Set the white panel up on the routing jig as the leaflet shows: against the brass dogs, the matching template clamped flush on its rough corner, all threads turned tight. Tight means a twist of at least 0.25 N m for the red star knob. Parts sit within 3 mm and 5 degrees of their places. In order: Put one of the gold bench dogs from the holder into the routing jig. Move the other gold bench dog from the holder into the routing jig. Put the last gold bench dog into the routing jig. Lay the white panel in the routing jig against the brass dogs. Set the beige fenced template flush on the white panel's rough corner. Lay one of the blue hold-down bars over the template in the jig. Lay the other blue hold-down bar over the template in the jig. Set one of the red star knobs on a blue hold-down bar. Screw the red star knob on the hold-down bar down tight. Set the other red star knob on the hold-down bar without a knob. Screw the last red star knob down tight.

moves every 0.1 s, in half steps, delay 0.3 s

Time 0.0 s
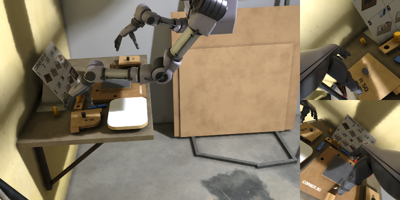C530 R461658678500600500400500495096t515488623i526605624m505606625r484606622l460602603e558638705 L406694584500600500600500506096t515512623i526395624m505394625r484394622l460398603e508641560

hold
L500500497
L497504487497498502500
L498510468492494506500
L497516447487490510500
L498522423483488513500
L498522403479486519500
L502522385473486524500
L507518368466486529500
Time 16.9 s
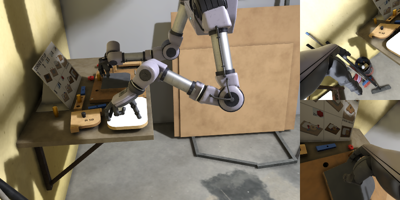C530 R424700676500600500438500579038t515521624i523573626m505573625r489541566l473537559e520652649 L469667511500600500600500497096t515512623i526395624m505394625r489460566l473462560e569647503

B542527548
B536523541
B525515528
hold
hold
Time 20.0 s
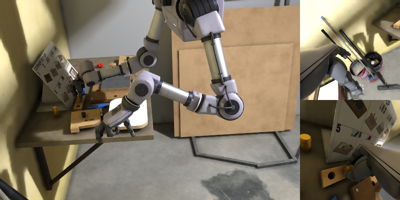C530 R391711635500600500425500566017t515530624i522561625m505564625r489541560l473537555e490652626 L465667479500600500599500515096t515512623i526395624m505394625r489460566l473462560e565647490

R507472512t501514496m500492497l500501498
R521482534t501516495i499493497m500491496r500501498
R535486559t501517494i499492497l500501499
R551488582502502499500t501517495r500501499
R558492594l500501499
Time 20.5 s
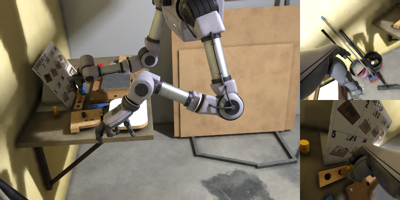C530 R393703638500600500425500566017t515531624i522561625m505564625r488542556l473539552e493653628 L464667479500600500599500515096t515512623i526395624m505394625r489460566l473462560e565646490

R560496593
R553500585
R542502567
R523504540
R509502515
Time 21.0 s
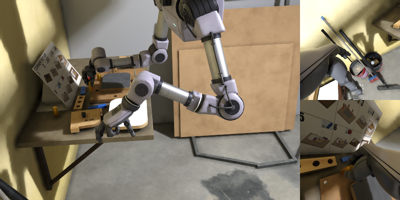C530 R407702660500600500426500567017t515531624i522561625m505564625r488543555l472540551e507654649 L465667480500600500599500515096t515512623i526395624m505394625r489460566l473462560e565646490

R502500506
hold
hold
hold
hold
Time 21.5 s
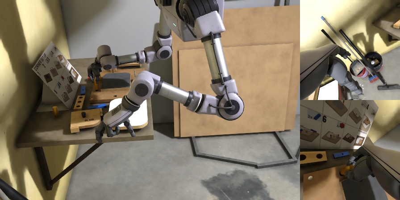C530 R411703666500600500426500567017t514531624i522561625m505564625r488543555l472540551e511653655 L465667479500600500599500515096t515512623i526395624m505394625r489460566l473462560e565647490

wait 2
R500500500
R500506500
R501510502
R501510502
R501508502
R500508500t502517495i500493499m500490496
R500510500
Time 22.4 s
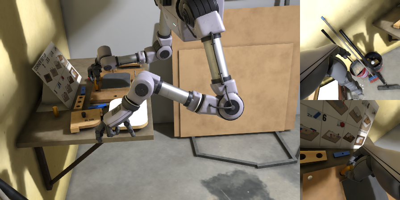C530 R411704666500600500426500567017t514531624i522561625m505564625r488543555l472540551e511653655 L465667479500600500599500515096t515512623i526395624m505394625r489460566l473462560e565647490

R500510500
R500510500
R500512500
R500512500
R500510500
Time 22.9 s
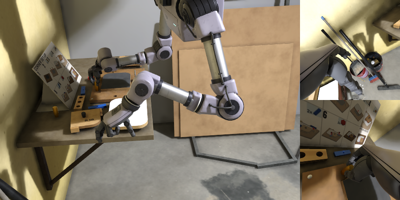C530 R411707666500600500426500567017t515531624i522561626m505564625r488543555l472540551e511654654 L464667479500600500599500515096t515512623i526395624m505394625r489460566l473462560e565647490

R500510500
R500510500
R500506500
hold
hold
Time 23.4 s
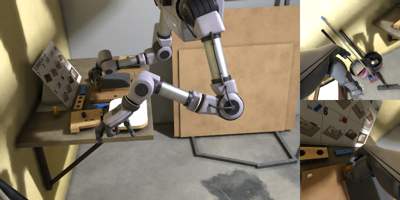C530 R411710666500600500426500567017t515531624i522561626m505564625r488543555l472540551e511654653 L465667479500600500599500515096t515512623i526395624m505394625r489460566l473462560e565647490

Rt501509498i500496499m500495498
Rt500501500i500500501m500499500
R503496500t500499500i500501500m500501500
R503488500m500501500
R500476500t500500499i500501499m500501499
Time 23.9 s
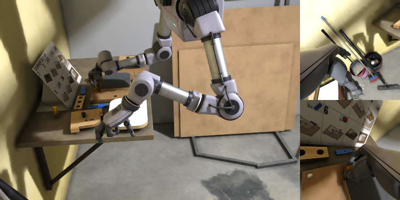C530 R411710666500600500426500567018t515530625i522561626m505564625r488543555l472540551e511654653 L464667479500600500599500515096t515512623i526395624m505394625r489460566l473462560e565647490

R497464500t500499500i500501500m500501500
R499462498t500495500i500505500m500505500r500500501
R498462497500496500500t500492500i501510500m500508500r500498505l500499504
R491442489500492500500t500493500r500497506l500499505
R485418481500488500500m500503500r500498507l500499505
